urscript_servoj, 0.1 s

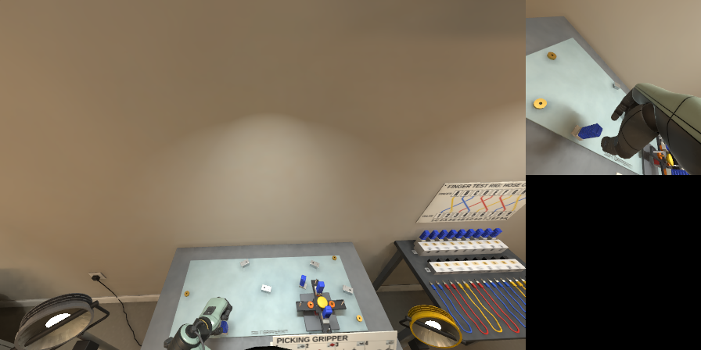R joints -55 -13 107 -39 -85 52, 369 187 145, -1 -27 -96, 100 -4 0, 24, tips 20 27 148, 20 86 150, 8 52 89, -13 48 80. Torso joints 835. Base. Camera 117 6 1070, 80 5 -60, 7 -100 0
servoj([-0.9524, -0.2261, 1.8697, -0.6747, -1.4751, 0.9038])
rq_move(203)
set_thumb([0.020, 0.027, 0.148])
set_index([0.020, 0.086, 0.150])
set_middle([0.008, 0.052, 0.089])
set_ring([-0.013, 0.048, 0.080])
set_torso([0.835])
set_base([0.000, 0.000, 0.0000])

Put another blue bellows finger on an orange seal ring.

servoj([-0.9530, -0.2298, 1.8238, -0.6724, -1.4251, 0.9329])
rq_move(204)
set_index([0.020, 0.085, 0.150])
set_middle([0.007, 0.052, 0.089])
set_ring([-0.013, 0.048, 0.079])
set_base([0.000, 0.000, 0.0001])
